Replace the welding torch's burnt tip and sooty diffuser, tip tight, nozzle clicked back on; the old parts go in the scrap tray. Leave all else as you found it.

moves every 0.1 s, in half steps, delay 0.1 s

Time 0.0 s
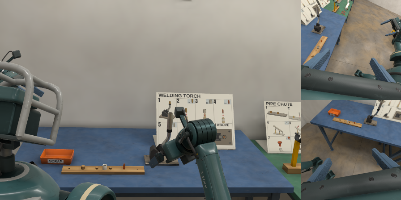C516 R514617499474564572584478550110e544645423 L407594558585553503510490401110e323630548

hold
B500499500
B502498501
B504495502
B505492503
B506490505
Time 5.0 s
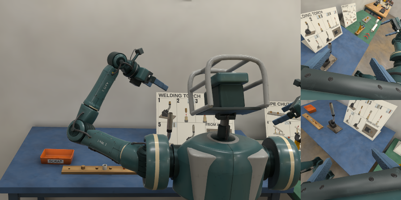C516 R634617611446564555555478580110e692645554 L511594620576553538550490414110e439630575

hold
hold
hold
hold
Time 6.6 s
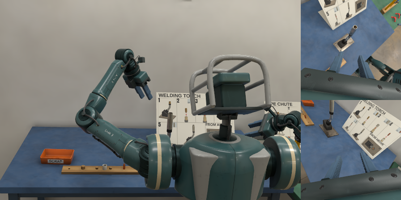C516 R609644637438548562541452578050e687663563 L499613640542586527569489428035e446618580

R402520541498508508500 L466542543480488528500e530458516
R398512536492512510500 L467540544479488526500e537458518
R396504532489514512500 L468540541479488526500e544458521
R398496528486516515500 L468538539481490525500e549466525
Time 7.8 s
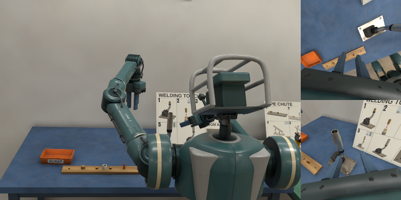C516 R542643655447552567574490567050e624667612 L484631659500600500583500444026e466603591

R450490508491510508500e462468512
R476496504493506505500e486478507
hold
R500500500
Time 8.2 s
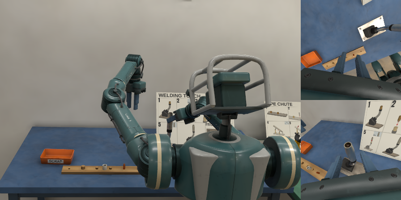C516 R530641657449555567580500561050e614661614 L484631659500600500583500444026e466603591

hold
R499502503500500500492 L500502500500508500500
R493510512 L500502500500546500500
R485520520 L500500500500588500500
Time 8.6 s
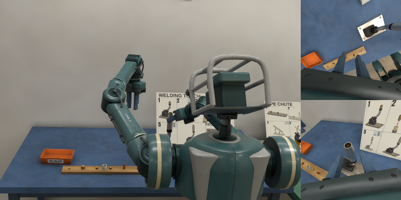C516 R529642657449555566580500561043e614661614 L484631659500600500579500438026e466603591

R480528528503500501500 L500500500500606500500
R477532530 L500500500502608499500e501492497
R479528526 L500500500502610499500
R486520519500500500460 L500498500502610499500
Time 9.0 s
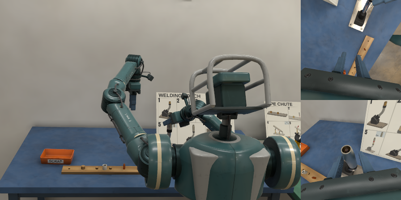C516 R525648663449554567580500561042e612663614 L484631659500600500511500401026e466603591

R493512512500500500460 L500500500500610500500
R498504504500500500460 L500500500500602500500
L500500500500562500500
L500500500500522500500
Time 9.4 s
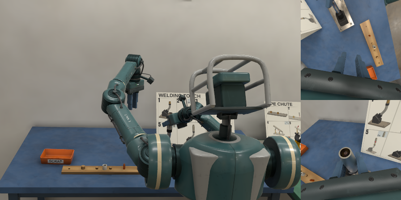C516 R523650665449554567580500561025e611663613 L484631659500600500439500421026e466604592

hold
hold
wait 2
R500490500 L500500500500532500500
R500478500 L500500500500566500500e501488494
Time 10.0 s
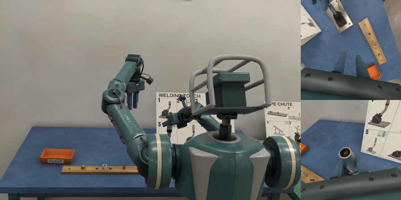C516 R523650665449554567580500561025e611663613 L484631659500600500436500423026e466604592

R502468499 L500500500502578499500
R502458499 L502498499502578499500
R502452499 L501500497500578500500
R503452501 L500500500501574502500
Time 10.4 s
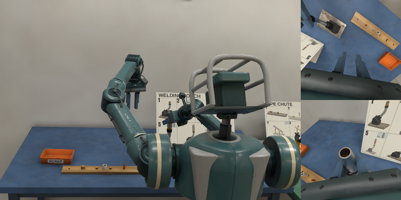C516 R523646665449555567580500560025e610660614 L484631659500600500405500468026e466603591

R501448502 L498502501500544500500
R500436500 L500500500500514500500
R501440497
R499454498
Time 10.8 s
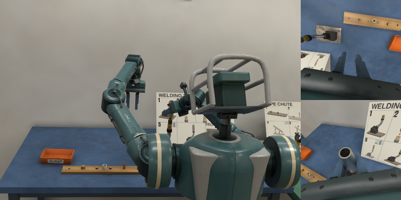C516 R524634666449554567580500560025e608652616 L484631659500600500400500502026e466603592

R500474500
hold
hold
hold
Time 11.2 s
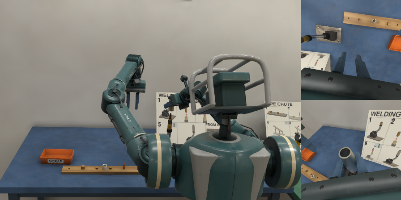C516 R524628665449554567580500561025e606648617 L484631659500600500400500502026e466603592

R523498499
R552496498e533516502
R578492497
R594490496 L504500499
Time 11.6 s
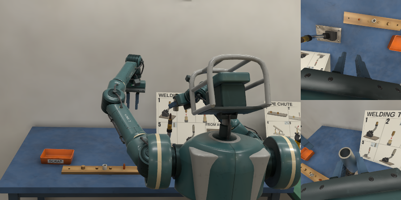C516 R531627665449554567580500561025e610649617 L484631659500600500400500502026e466603592

R603488495 L522500500
R606488495 L547500502
R605488494 L573500504e530488511
R596490495498500501500 L590500501
